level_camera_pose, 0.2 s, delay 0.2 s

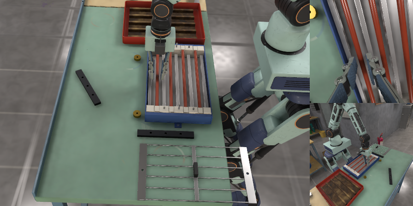R 46 895 928, -1 100 -1, 100 1 -1, 22. Base. Camera 941, 3 75 66, 100 -4 0
R512724482499600499600501499022 B500500500

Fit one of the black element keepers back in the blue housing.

R510718482499600499600501499022
